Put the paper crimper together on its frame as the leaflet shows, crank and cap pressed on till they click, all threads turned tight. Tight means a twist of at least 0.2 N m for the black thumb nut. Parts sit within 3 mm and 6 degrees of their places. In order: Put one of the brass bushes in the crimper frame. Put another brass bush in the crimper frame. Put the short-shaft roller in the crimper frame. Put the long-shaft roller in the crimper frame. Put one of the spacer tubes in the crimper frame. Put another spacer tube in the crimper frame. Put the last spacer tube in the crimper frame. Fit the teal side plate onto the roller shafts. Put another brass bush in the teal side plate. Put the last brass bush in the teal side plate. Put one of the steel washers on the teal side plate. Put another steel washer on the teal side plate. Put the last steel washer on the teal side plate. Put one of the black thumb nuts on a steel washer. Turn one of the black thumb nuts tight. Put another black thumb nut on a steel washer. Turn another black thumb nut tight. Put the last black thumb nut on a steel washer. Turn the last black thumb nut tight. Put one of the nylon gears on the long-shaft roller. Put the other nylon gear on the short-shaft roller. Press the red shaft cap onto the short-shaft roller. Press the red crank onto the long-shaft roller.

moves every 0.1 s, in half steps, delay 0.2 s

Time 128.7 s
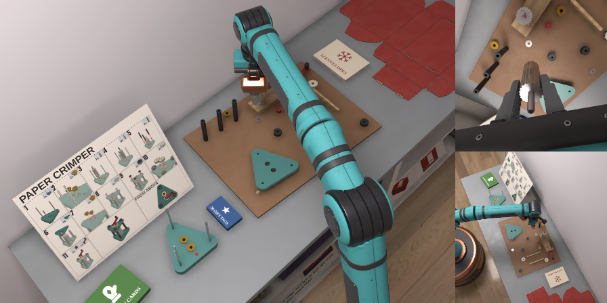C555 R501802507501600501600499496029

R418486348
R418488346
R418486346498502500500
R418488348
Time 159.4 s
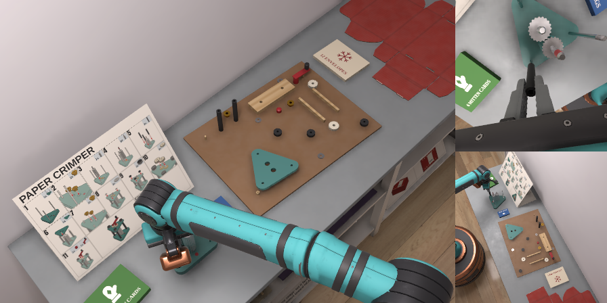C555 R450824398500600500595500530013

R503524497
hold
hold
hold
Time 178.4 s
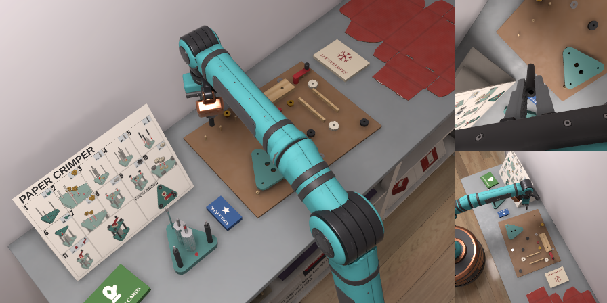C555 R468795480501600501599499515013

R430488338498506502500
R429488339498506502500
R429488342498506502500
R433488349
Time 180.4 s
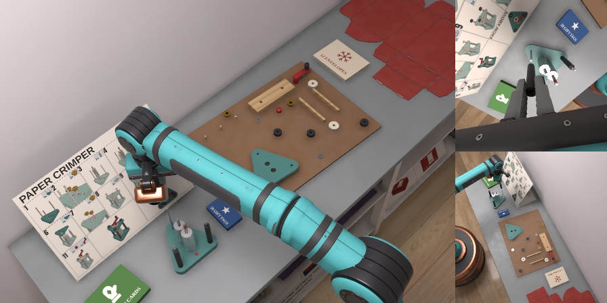C555 R443793426500600500600500508013

R504514500
R504514498
R504512498
R502512498
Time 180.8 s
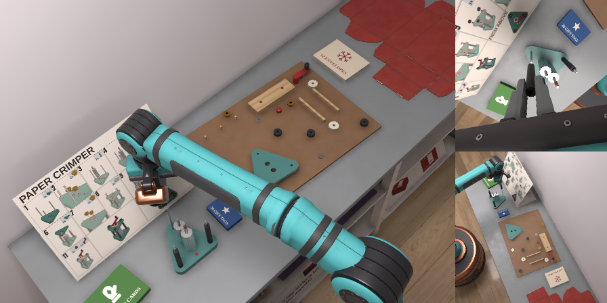C555 R443796426500600500600500508013

R502512498
R502512500
R502512500
R502512498
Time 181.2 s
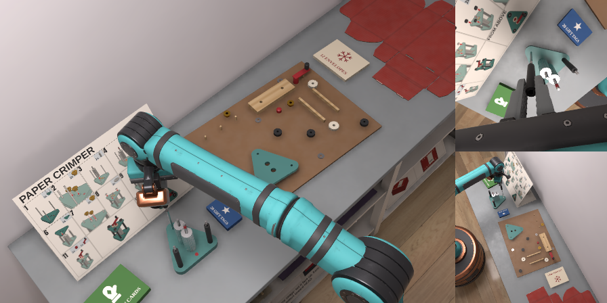C555 R443798426500600500600500508013

R502514498
R502514498
R502512498
R502512500
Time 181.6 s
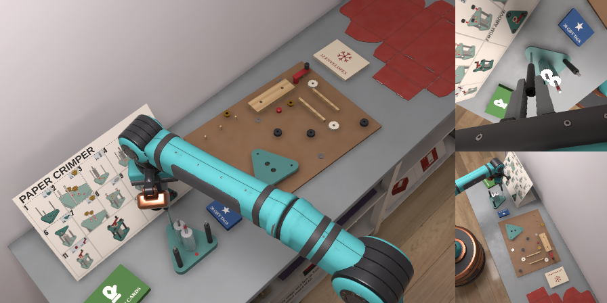C555 R443800426500600500600500508013

R502512498
R502510498
hold
hold
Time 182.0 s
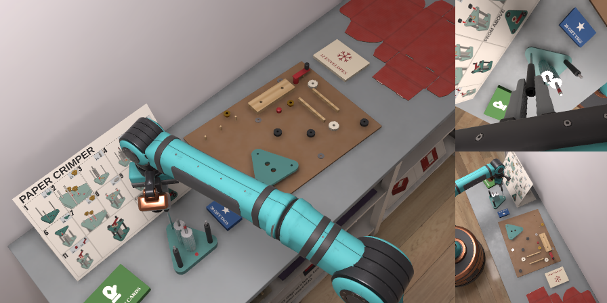C555 R443803426500600500600500508013

hold
R504500498
R504514500
R502530500
R502552500
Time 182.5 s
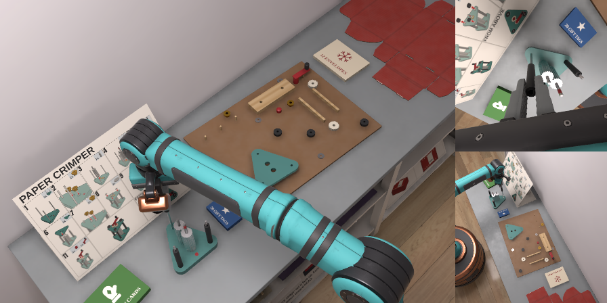C555 R443803426500600500600500508013

R502568498
R502584498
R502590498
R502586498
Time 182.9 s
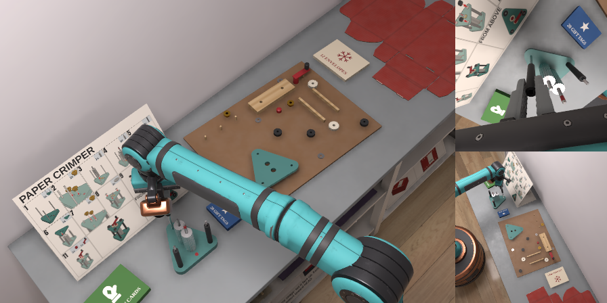C555 R443813426500600500600500508013

R502576498
R502558498
R502542498
R502524498
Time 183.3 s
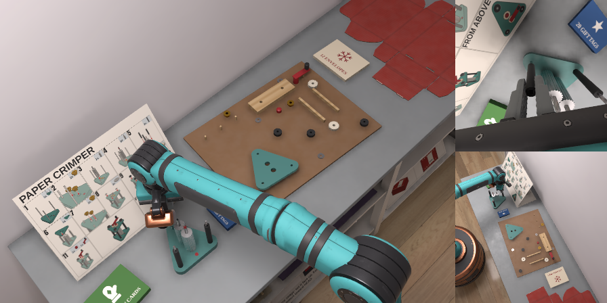C555 R443826426500600500600500508013

R502510498
hold
hold
hold
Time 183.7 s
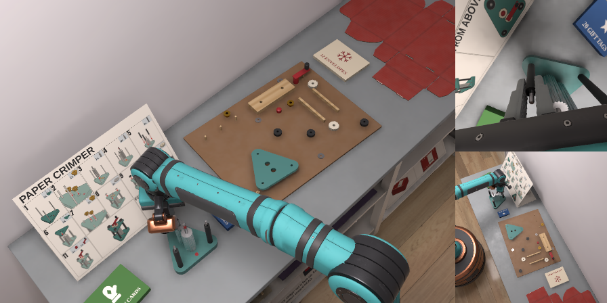C555 R443830426500600500600500508013

R502498498500500500513
hold
hold
hold
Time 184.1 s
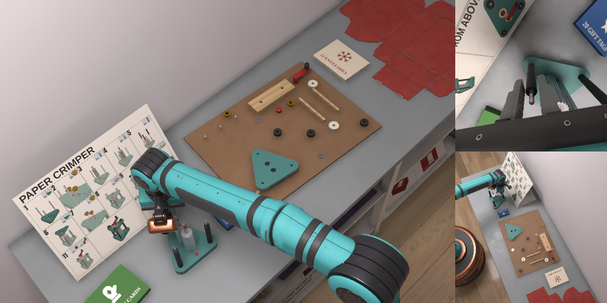C555 R443830426500600500600500508026

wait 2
R502476500
R502452500
R502418500
R508394503500500502540
R527380514499508508540
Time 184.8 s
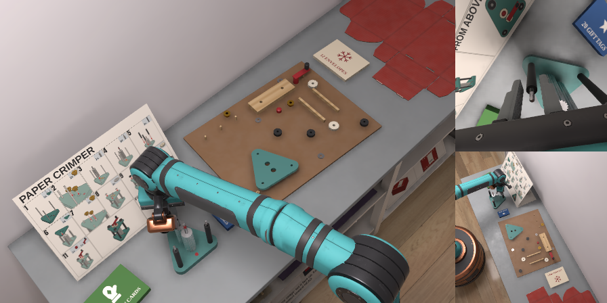C555 R443827426500600500600500508026

R552378528497518516540
R585402549492530519500
R611434564485540519500
R628466573478546518500
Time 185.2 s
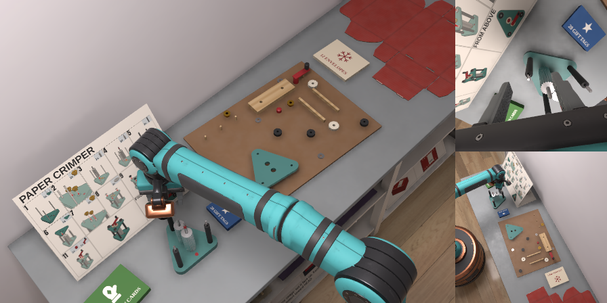C555 R447809429496600499600504503067

R634488575471550516500
R636506574465554514500
R635522573462554514500
R633540573460554513500
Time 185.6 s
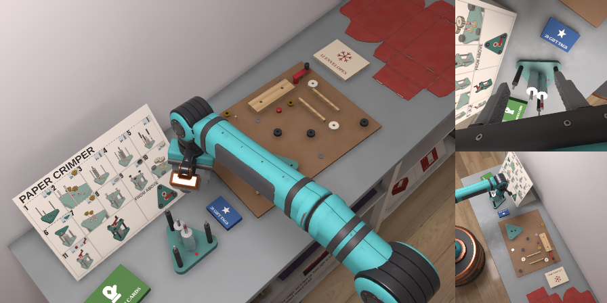C555 R467803440484598489596513477067

R628552572458554514500
R623568568456554514500
R616576564455552514500
R612584563454548515500
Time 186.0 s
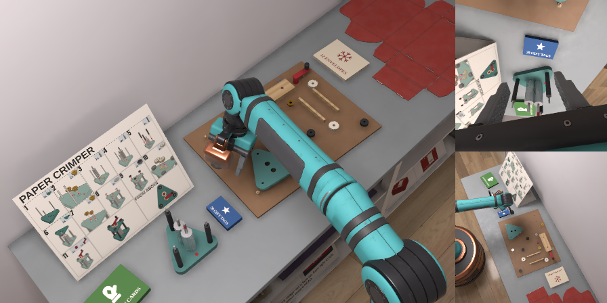C555 R487809452471592474584512447067

R609586560456546513500
R598588556460540510500
R583586546465534509500
R560578531472524506500
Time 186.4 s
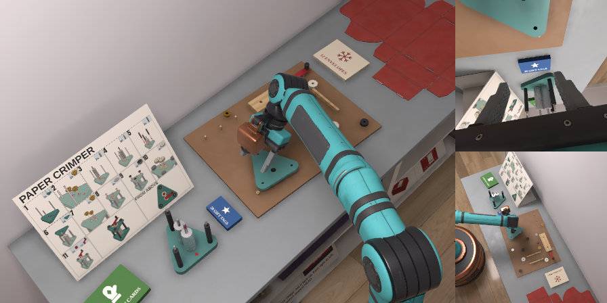C555 R505823462455581462565501424067

R538566519479514502500
R519544508
R508524503494502498500
hold
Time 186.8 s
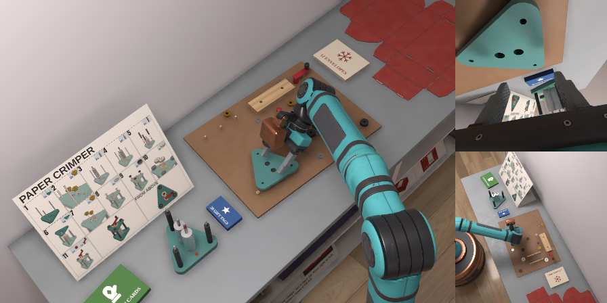C555 R515835468447573457555491417067

hold
hold
hold
hold
R499496497
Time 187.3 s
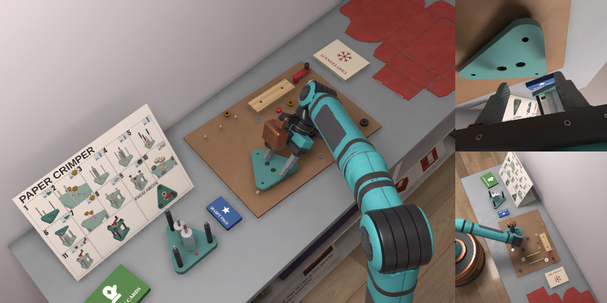C555 R515837468447572456554489417067

R498496496
hold
hold
R498498499
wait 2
R499510497497500501500
R499520497
